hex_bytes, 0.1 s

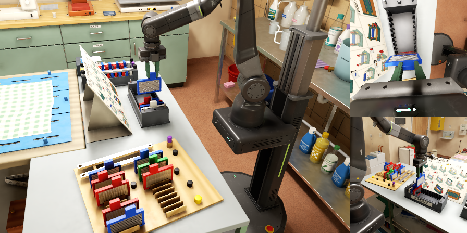R -84 579 1162, 0 100 0, 94 0 34, 29. Base. Camera 1630, 2 57 82, 100 -3 0

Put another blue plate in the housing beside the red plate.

7FE804874800800800FF2800800800
